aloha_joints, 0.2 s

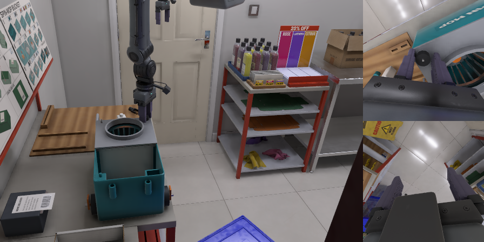R joints 102 49 -118 96 -70 6 136, 502 -329 389, 0 0 -100, 0 -100 0, 94. L joints 31 98 -112 117 -10 -20 96, 71 494 190, 0 0 -100, -10 100 0, 35. Torso joints 750. Base. Camera -586 1430 795, 41 -78 -48, -88 -48 4
[0.550, 1.717, -1.954, 2.049, -0.176, -0.348, 1.672, 0.37, 1.777, 0.857, -2.065, 1.667, -1.223, 0.102, 2.366, 1.00, 0.750, 0.000, 0.000, 0.000]

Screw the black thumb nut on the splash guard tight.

[0.555, 1.717, -1.958, 2.050, -0.178, -0.351, 2.026, 0.16, 1.776, 0.857, -2.065, 1.667, -1.223, 0.102, 2.367, 1.00, 0.750, 0.000, 0.000, 0.000]
